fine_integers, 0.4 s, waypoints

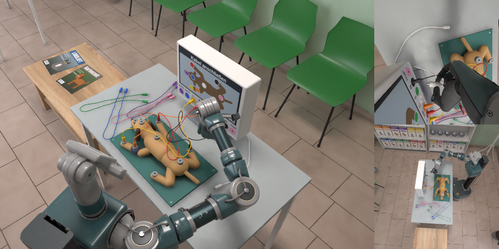R 649 -100 193, 79 25 -57, -54 -18 -82, 2, tips 15 34 106, 19 58 108, 6 45 63, -10 43 56, -22 42 51. Base. Camera -203 -468 1209, 58 34 -74, 51 -86 0
64882,-9983,19322,-18302,13358,-7103,209,1523,3407,10627,1894,5752,10817,615,4480,6252,-1007,4316,5573,-2178,4222,5107,0,0,0

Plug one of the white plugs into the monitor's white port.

66222,-6200,18155,-21137,10661,-7944,0,1605,4096,10324,2008,4973,10425,615,4482,6243,-1022,4346,5551,-2120,4134,5185,-8,-11,0
